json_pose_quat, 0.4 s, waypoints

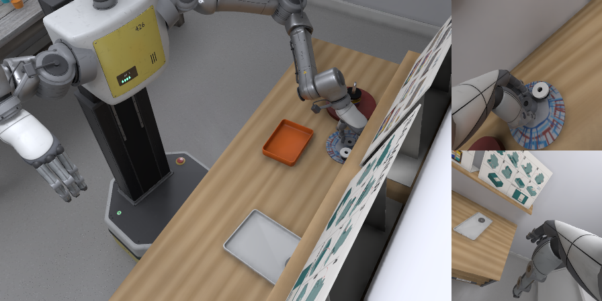R 443 -409 496, 0 0 -100, 100 0 0, 104, tips 9 -10 133, 25 112 135, 7 113 135, -11 113 131. L 675 380 22, 0 0 -100, -100 -7 0, 27, tips 15 -30 134, 26 -74 136, 7 -72 135, -11 -67 132. Base. Camera 1070 -522 1187, -46 41 -78, 73 68 -7
{"right": {"position": [0.443, -0.409, 0.496], "rotation": [0.001, -0.707, -0.707, 0.001], "gripper": 0.104, "thumb": [0.009, -0.010, 0.133], "index": [0.025, 0.112, 0.135], "middle": [0.007, 0.113, 0.135], "ring": [-0.011, 0.113, 0.131]}, "left": {"position": [0.675, 0.380, 0.022], "rotation": [0.000, -0.732, 0.681, 0.002], "gripper": 0.027, "thumb": [0.015, -0.030, 0.134], "index": [0.026, -0.074, 0.136], "middle": [0.007, -0.072, 0.135], "ring": [-0.011, -0.067, 0.132]}, "base": [0.000, 0.000, 0.000]}

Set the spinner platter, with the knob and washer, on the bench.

{"right": {"position": [0.444, -0.409, 0.496], "rotation": [0.001, -0.707, -0.707, 0.000]}, "left": {"rotation": [-0.001, -0.732, 0.682, 0.003], "gripper": 0.043, "thumb": [0.013, -0.020, 0.133], "index": [0.025, -0.083, 0.135], "middle": [0.007, -0.084, 0.135], "ring": [-0.011, -0.080, 0.132]}}
